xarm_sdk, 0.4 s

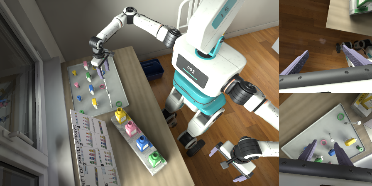R 432 -448 201, 0 0 -100, 88 48 0, 65. L 300 410 253, 0 0 -100, 0 -100 0, 128. Base. Camera 717 356 1168, -32 -46 -83, -80 60 -2
right.set_servo_cartesian([431.8, -448.5, 201.2, -180.0, -0.2, 118.5])
right.set_gripper_position(430)
left.set_servo_cartesian([300.2, 409.6, 253.1, 179.9, 0.0, 0.0])
left.set_gripper_position(850)
base.move(0.0, 0.0, 0.0)

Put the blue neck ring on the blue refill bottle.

right.set_servo_cartesian([412.9, -525.0, 196.5, -180.2, 0.1, 101.5])
left.set_servo_cartesian([300.1, 409.6, 253.1, 180.0, 0.0, 0.0])
